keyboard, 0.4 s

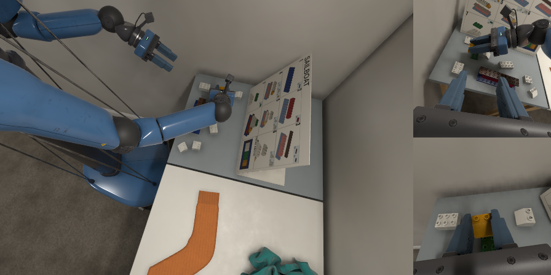R 101 690 535, 12 55 83, 99 0 -14, 31. L -106 562 552, 80 56 -22, -18 -12 -98, 50. Base. Camera 1512, 4 91 40, 100 -5 0

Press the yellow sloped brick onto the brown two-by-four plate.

R> a62 r11 s79 e5 x31
